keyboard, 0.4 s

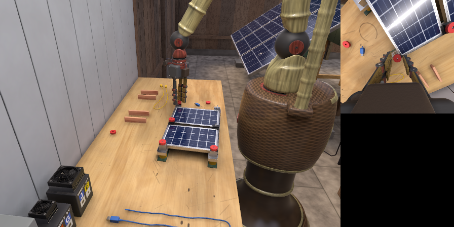R 38 497 1065, 0 100 1, -65 0 -76, 35. Base. Camera 584, 0 47 88, 100 1 0

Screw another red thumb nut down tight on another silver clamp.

> a1 q1 x21
